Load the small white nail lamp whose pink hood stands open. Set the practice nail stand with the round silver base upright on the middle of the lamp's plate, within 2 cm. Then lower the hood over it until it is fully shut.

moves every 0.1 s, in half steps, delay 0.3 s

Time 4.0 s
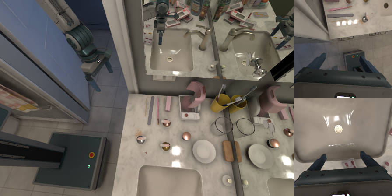C563 R495674197500600500491500400110e411653205 L447642341516597479465486408110e394515384

L481556436471522467500
L477544444473516470500
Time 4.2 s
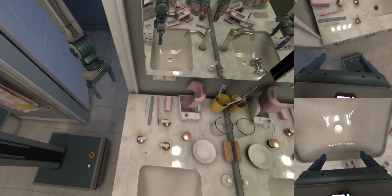C563 R495675197500600500491500400110e411653205 L448650335523592469455482413110e401521383

L476532452476512473500
L478522461478508477500
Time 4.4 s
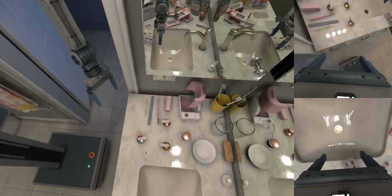C563 R495675197500600500491500400110e411653205 L448656329528587459446479418110e407527383

L481514471483506483500
L486508480488504489500
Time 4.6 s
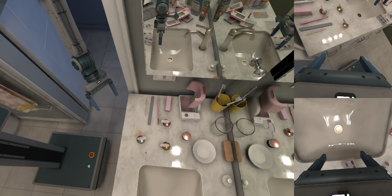C563 R495675197500600500491500400110e411653205 L446660324533580450440477423110e413533383

L491502489494502492500
hold
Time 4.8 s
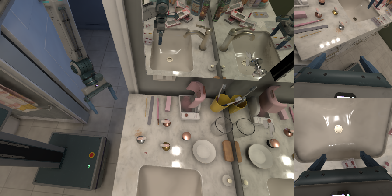C563 R495674197500600500491500400110e411653205 L445663320537574444436477427110e416537383

hold
hold
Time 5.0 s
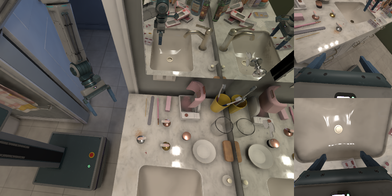C563 R495674197500600500491500400110e411653205 L444664318539571441434476428110e418540383

hold
hold
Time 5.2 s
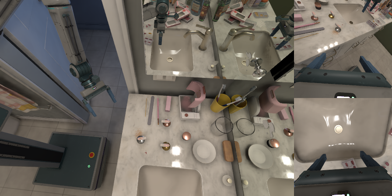C563 R495675197500600500491500400110e411653205 L443664318540569440434477429110e418541383

hold
L496496498
hold
hold
L496496498
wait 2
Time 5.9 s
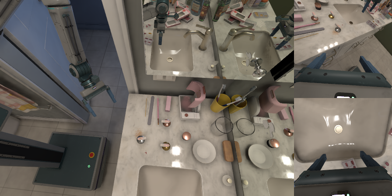C563 R495675197500600500491500400110e411653205 L443664318540569440434477429110e418541384

hold
L497496500
L500492503
L502488509499498498500
L504480515498496494500
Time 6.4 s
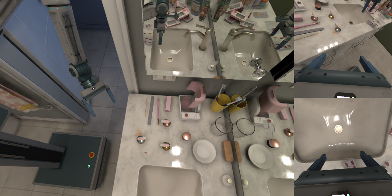C563 R495675197500600500491500400110e411653205 L443664318540569440434477429110e418541383

L507472521495494491500
L508464525495492488500
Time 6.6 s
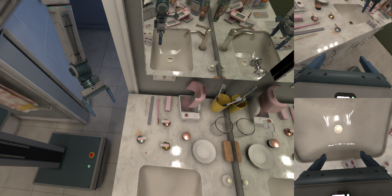C563 R495675197500600500491500400110e411653205 L443663318540569440434477429110e418541384

L507458528493492488500
L507452528491492486500
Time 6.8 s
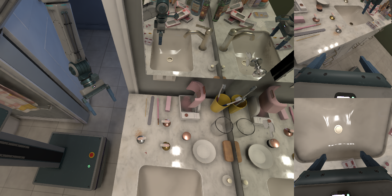C563 R495675197500600500491500400110e411653205 L444662319542568440434477428110e416541387

L506448526490492485500
L503446523489494483500
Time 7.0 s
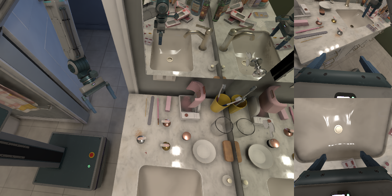C563 R495675197500600500491500400110e411653205 L445658322547565440435478427110e408542396

L500446518486494483500
L497444513485496481500
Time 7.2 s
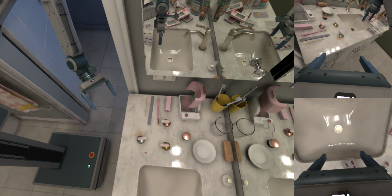C563 R495675197500600500491500400110e411653205 L445655324549562439436479426110e405543400

L495444507485496481500
L494446502485498481500
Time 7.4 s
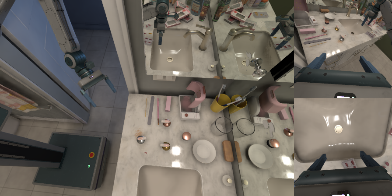C563 R495675197500600500491500400110e411653205 L446651326553558438436479426110e396546409

L492448496483498483500
L492452494483500483500
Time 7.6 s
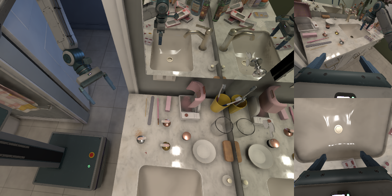C563 R495674197500600500491500400110e411653205 L446647327557552436436479426110e388552416

L492456494484500484500
L491462492489502486500
